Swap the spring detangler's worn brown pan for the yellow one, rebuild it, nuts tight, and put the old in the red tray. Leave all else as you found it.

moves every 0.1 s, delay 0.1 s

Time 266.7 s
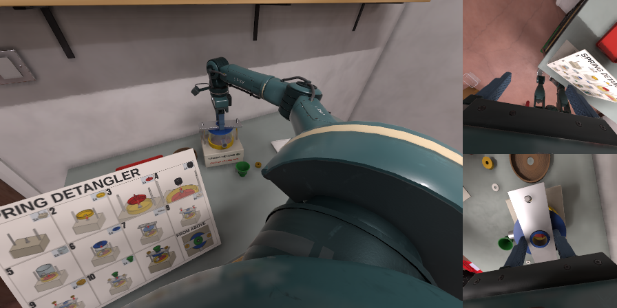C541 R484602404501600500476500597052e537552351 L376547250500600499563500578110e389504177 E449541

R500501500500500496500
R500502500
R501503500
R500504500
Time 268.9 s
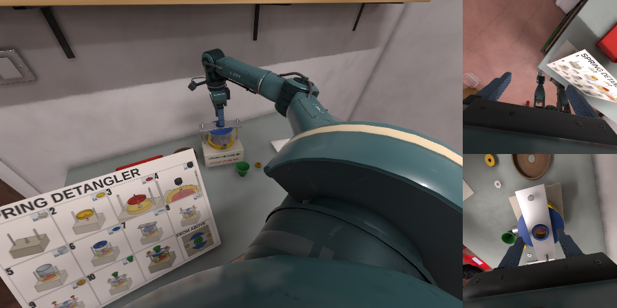C541 R484594403506600501476501597067e535549352 L376547250500600499563500578110e390504177 E449541

R476493465499478501500
R474511461499476501500
R474522462499476502500
R476530465499478502500
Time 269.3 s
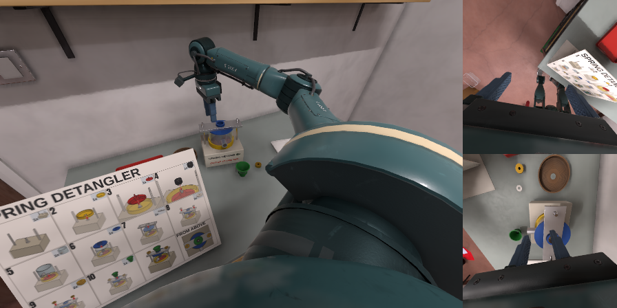C541 R476588390504600501451501587035e536548352 L376547250500600499563500578110e390504177 E449541

R477534466499479501500
R478536468499480501500
R479537470499480502500
R483538476499484502500
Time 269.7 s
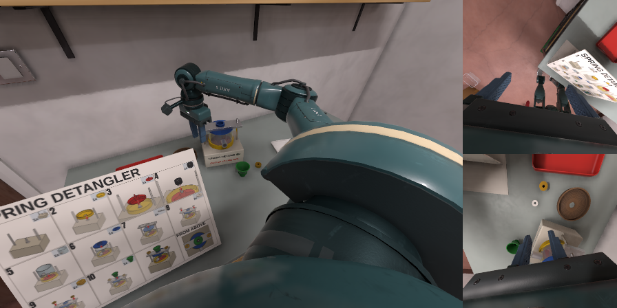C541 R465603375502600501425501567034e535554351 L376547250500600499563500578110e390504177 E449541

R488539482499490501500
R493541490500495500500
R496541495
R499535499500500501500
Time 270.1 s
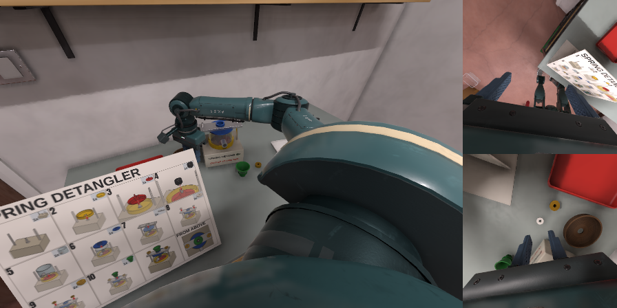C541 R460620367501600500415500552034e532560350 L376547250500600499563500578110e390504177 E449541

R500527500
R500515500
hold
hold
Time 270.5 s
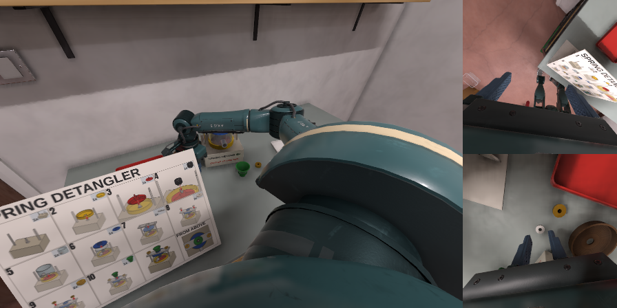C541 R460632366500600500415500552034e532565349 L376547250500600499563500578110e390504177 E449541

hold
hold
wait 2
R500509501
R500518501
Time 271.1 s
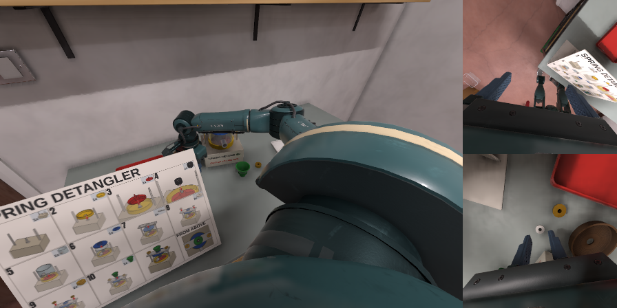C541 R460632366500600500415500552034e532564349 L376547250500600499563500578110e390504177 E449541

R500520500
R500518500
R500514500
R500510500
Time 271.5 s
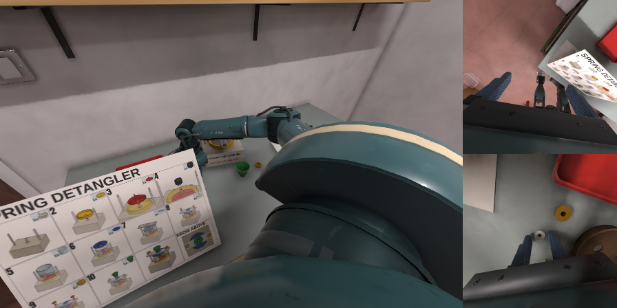C541 R460640366500600500415500552034e530567349 L376547250500600499563500578110e390504177 E449541

hold
R500501500
R500500500500500500482
hold
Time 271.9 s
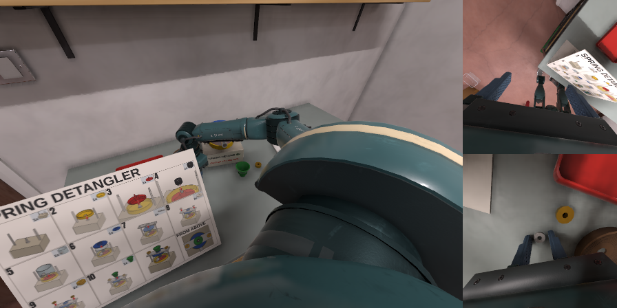C541 R460642367500600500415500552033e530568348 L376547250500600499563500578110e390504177 E449541

hold
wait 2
R500499500500500500495
hold
hold
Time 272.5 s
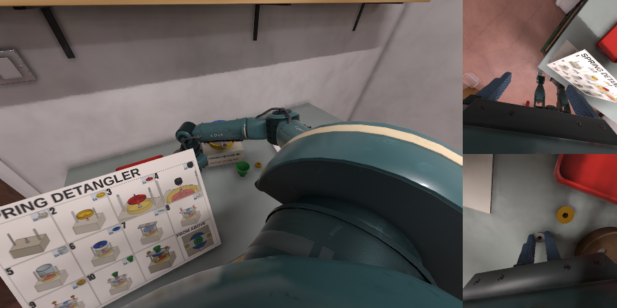C541 R460642366500600500415500552020e530568348 L376547250500600499563500578110e390504177 E449541

hold
R500489500
R500476501
R501463504
R502456507500501500500
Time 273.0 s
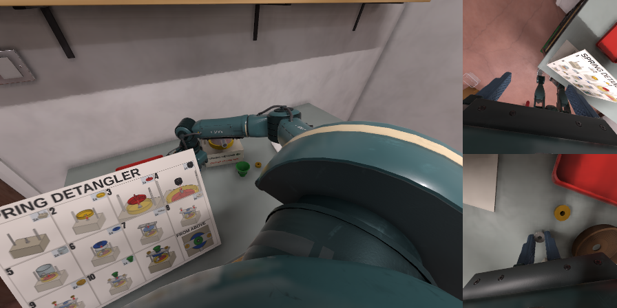C541 R460637367500600500415500552020e531566349 L376547250500600499563500578110e390504177 E449541

R504454512500508500500
R504455517499515499500
R505457521499517499500
R505458522500517500500
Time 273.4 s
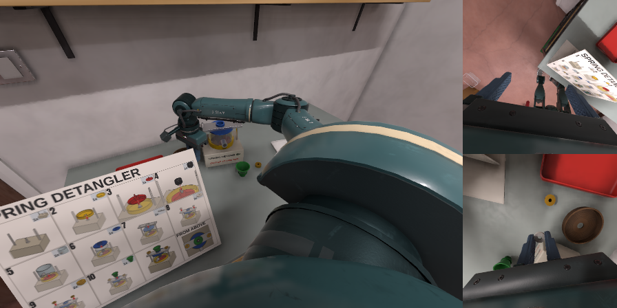C541 R461617372500600500422500562020e533560351 L376547250500600499563500578110e390504177 E449541

R505458522500516500500
R505458523500516500500
R506460526500518500500
R507465529500520500500
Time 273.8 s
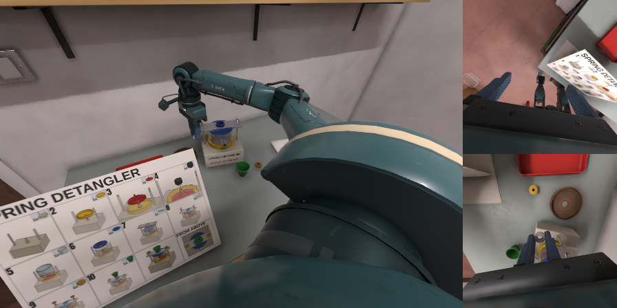C541 R463599382500600500440500580020e531553352 L376547250500600499563500578110e390504177 E449541

R507481533500524500500
R507499534500526499500
R505513525500517499500
R502519512501506500500
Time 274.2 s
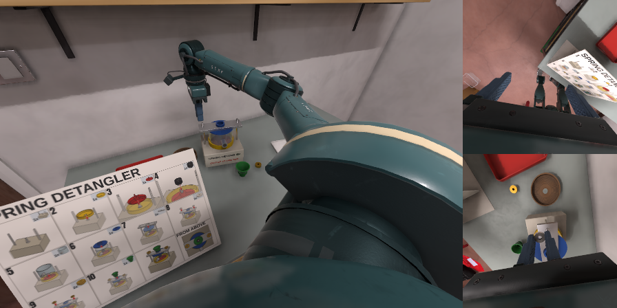C541 R466590396500600499471501596020e525549352 L376547250500600499563500578110e390504177 E449541

R501514503
R501505501
hold
hold
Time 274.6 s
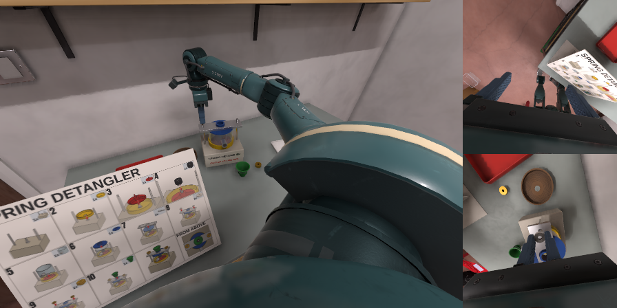C541 R467595399500600500477500597020e524550352 L376547250500600499563500578110e390504177 E449541

hold
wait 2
R500502500
R500504500
R500505500
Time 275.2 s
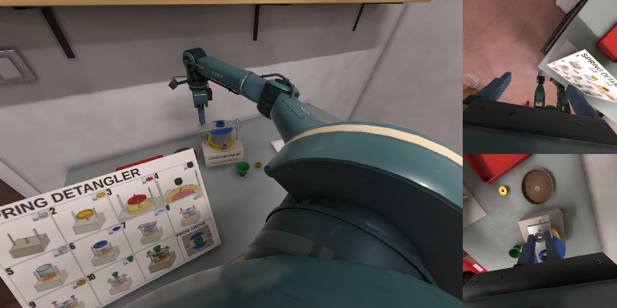C541 R467595399500600500476500597020e524550352 L376547250500600499563500578110e390504177 E449541

R500505500
R500505500
R500505500
R500505500
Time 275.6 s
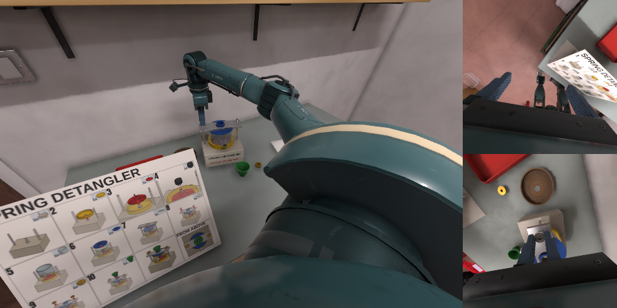C541 R467598399500600500476500597020e524551352 L376547250500600499563500578110e390504177 E449541

R500505500
R500505500
R500505500
R500505500
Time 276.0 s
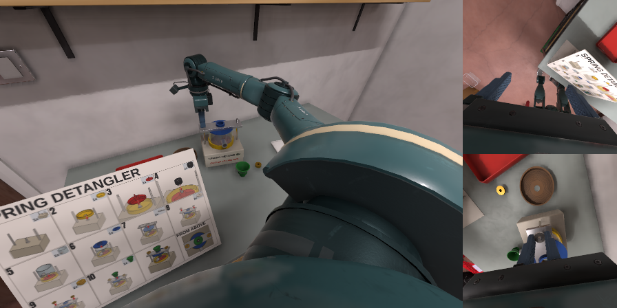C541 R467600399500600500476500597020e524552352 L376547250500600499563500578110e390504177 E449541

R500505500
R500504500
hold
R500501500
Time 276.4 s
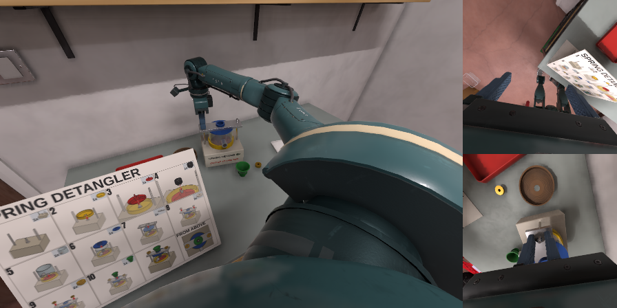C541 R467602399500600500476500597020e524553352 L376547250500600499563500578110e390504177 E449541

hold
hold
R500501500500500500513
hold
hold
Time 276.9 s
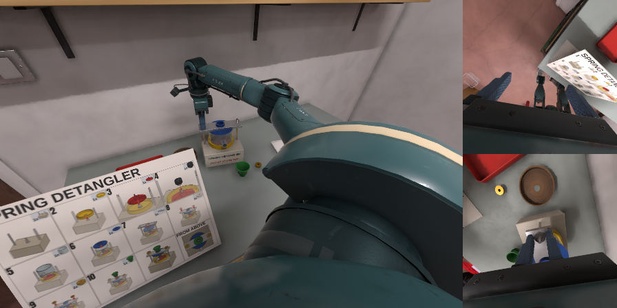C541 R467602399500600500476500597029e524553352 L376547250500600499563500578110e390504177 E449541

hold
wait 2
R501487501
R504472500
R516465497
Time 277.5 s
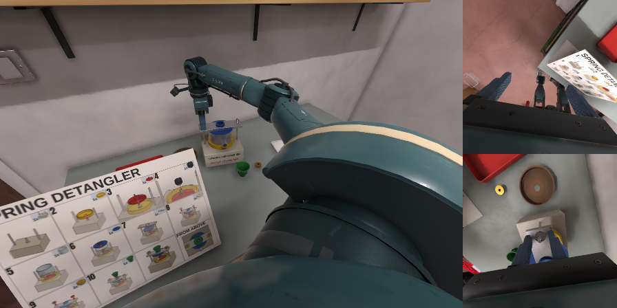C541 R467600399500600500476500597033e524552352 L376547250500600499563500578110e390504177 E449541

R530467495
R543480494
R550495493
R553507492
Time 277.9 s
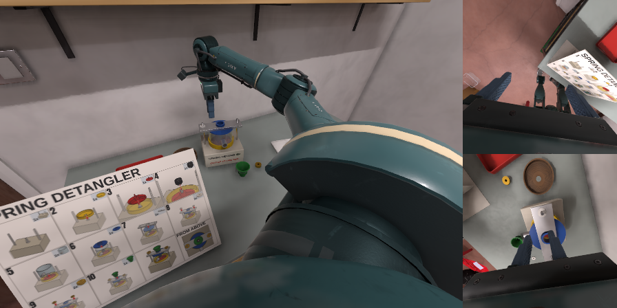C541 R479587398500600501476499597033e536548352 L376547250500600499563500578110e390504177 E449541

R552514492
R549521493
R547526494
R546528494
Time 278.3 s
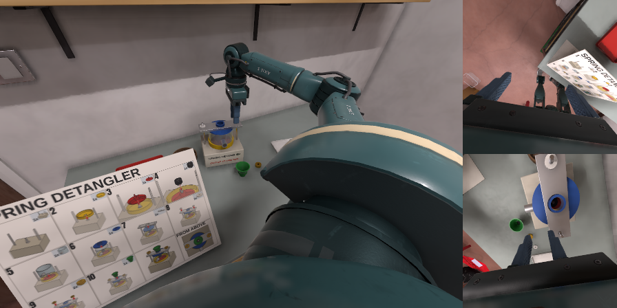C541 R501592394500600500476500597033e558548346 L376547250500600499563500578110e389504177 E449541

R545529494
R545529493500501500500
R544530493
R543531494
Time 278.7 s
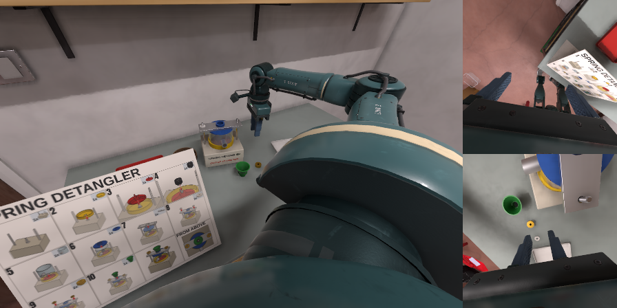C541 R522605391500600500477500597033e573543337 L376547250500600499563500578110e390504177 E449541

R541532495e516492487
R532535496e510498491
R521537497
R512535498
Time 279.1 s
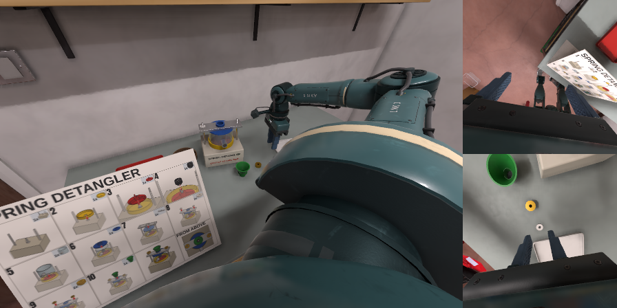C541 R539619389500600500477500597033e580540332 L376547250500600499563500578110e389504177 E449541

R505528500
R501516500
hold
hold
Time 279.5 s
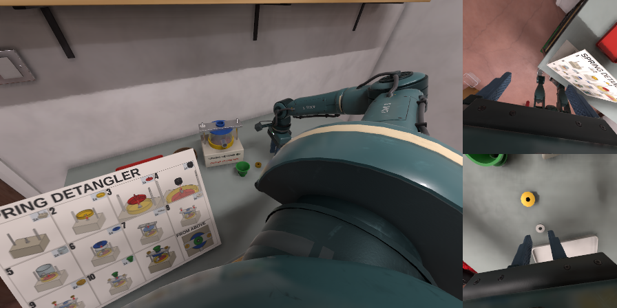C541 R542631388500600500477500597033e579541333 L376547249500600499563500578110e390504177 E449541

hold
hold
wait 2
R500509501
R500518501
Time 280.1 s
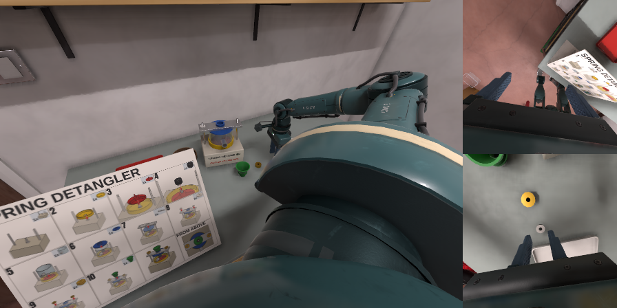C541 R542631388500600500477500597033e579541333 L376547250500600499563500578110e390504177 E449541

R500521501
R499519501
R500514500
R500509499
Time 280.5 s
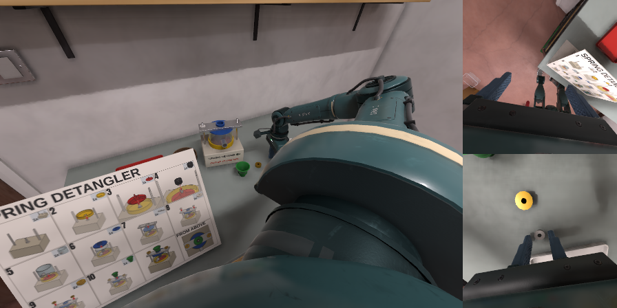C541 R542640389500600499477501597033e576544336 L376547250500600499563500578110e390504177 E449541

R500504500
hold
hold
R500500500500500500483
hold
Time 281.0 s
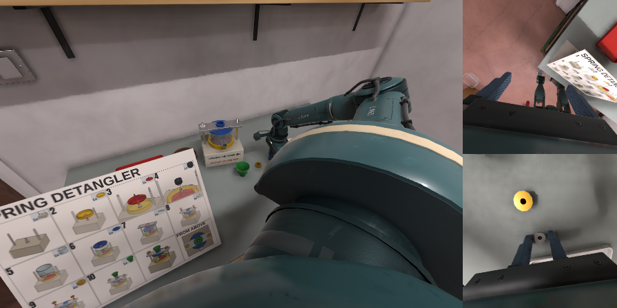C541 R542642388500600500477500597033e575544336 L376547250500600499563500578110e390504177 E449541

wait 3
R500500500500500500494
hold
hold
R500488500
